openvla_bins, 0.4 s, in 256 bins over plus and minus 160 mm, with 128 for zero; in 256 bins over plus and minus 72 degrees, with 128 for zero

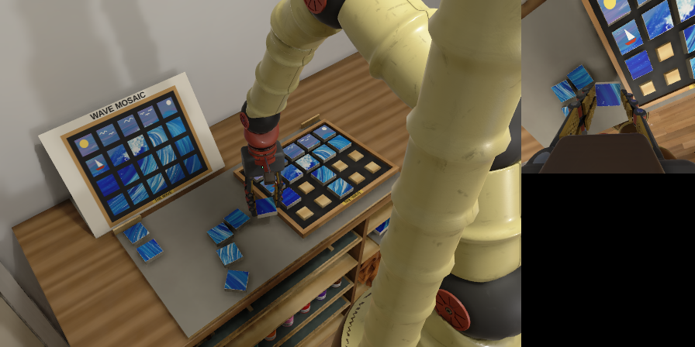R 11 73 1125, 4 71 70, 97 -18 13, 50. Base. Camera 940, -5 -71 -70

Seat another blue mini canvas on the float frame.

176 95 159 131 172 171 88 128 128 128
